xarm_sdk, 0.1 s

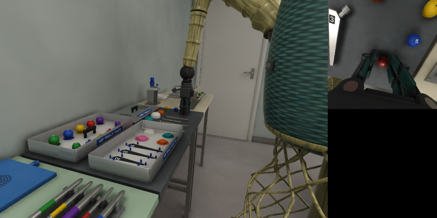R 468 -508 25, -1 1 -100, -15 -99 0, 40. Base. Camera 403 613 320, 17 -95 -25, -98 -18 4
arm.set_servo_cartesian([468.2, -508.4, 24.7, -179.8, 0.4, -8.6])
arm.set_gripper_position(301)
base.move(0.0, 0.0, 0.0)

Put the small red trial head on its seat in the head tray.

arm.set_servo_cartesian([468.1, -508.5, 22.1, -179.8, 0.3, -8.6])
